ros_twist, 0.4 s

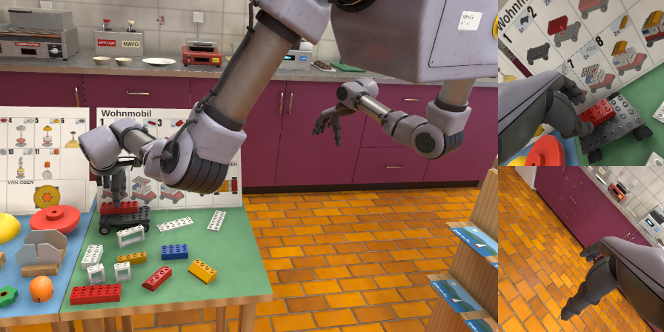R 491 -317 148, 0 0 -100, 100 0 0, 96, tips 15 -12 123, 26 105 124, 5 106 125, -16 106 122, -40 102 103. L 498 417 73, 0 0 -100, -95 32 0, 44, tips 15 -17 125, 23 -76 125, 5 -76 125, -11 -40 66, -27 -38 59. Base. Camera -393 584 597, 76 -49 -43, -52 -85 7

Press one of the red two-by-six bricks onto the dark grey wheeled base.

right_twist: {linear: {x: 0.000, y: 0.000, z: 0.000}, angular: {x: 0.00, y: 0.00, z: 0.00}}
right_gripper: {position: 0.096}
right_thumb: {thumb_x: 0.000, thumb_y: 0.000, thumb_z: 0.000}
right_index: {index_x: 0.000, index_y: 0.000, index_z: 0.000}
right_middle: {middle_x: 0.000, middle_y: 0.000, middle_z: 0.000}
right_ring: {ring_x: 0.000, ring_y: 0.000, ring_z: 0.000}
right_little: {little_x: 0.000, little_y: 0.000, little_z: 0.000}
left_twist: {linear: {x: 0.002, y: 0.001, z: -0.049}, angular: {x: 0.00, y: 0.00, z: 0.00}}
left_gripper: {position: 0.036}
left_thumb: {thumb_x: 0.001, thumb_y: -0.014, thumb_z: -0.001}
left_index: {index_x: 0.000, index_y: 0.013, index_z: -0.001}
left_middle: {middle_x: 0.000, middle_y: 0.012, middle_z: 0.000}
left_ring: {ring_x: 0.000, ring_y: 0.000, ring_z: 0.000}
left_little: {little_x: 0.000, little_y: 0.000, little_z: 0.000}
cmd_vel: {linear: {x: 0.000, y: 0.000}, angular: {z: 0.000}}
